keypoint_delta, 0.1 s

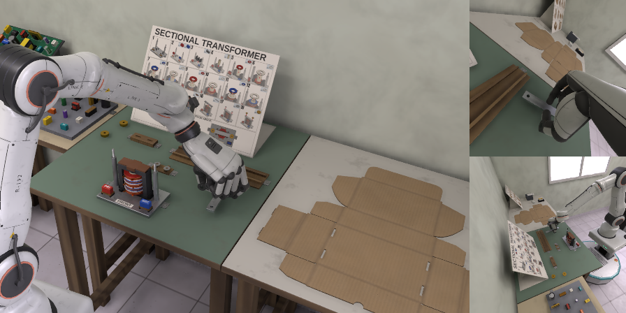R 11 881 1044, 2 100 -1, 93 -2 -37, 4, tips 25 47 154, 26 84 156, 9 61 92, -14 58 82, -31 58 74. Base. Camera 899, 3 58 81, 100 -5 0

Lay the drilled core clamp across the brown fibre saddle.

R480485511504499496497500505t501511496i502490495m500501499r499501499l500501498 B500500500
